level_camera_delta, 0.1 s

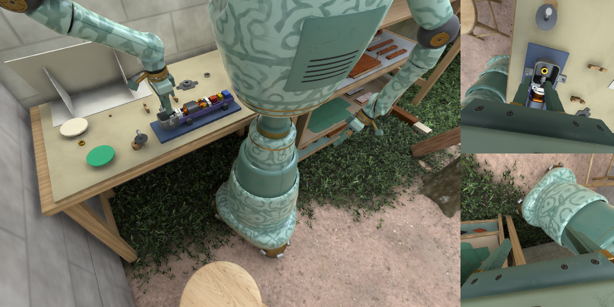R 482 764 714, -46 89 -5, -55 -32 -77, 110. L -229 519 639, 1 100 1, -54 0 84, 30. Base. Camera 1408, -1 77 64, 100 1 0

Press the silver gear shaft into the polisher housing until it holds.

R500500500 L459503468500500500500 B500500500
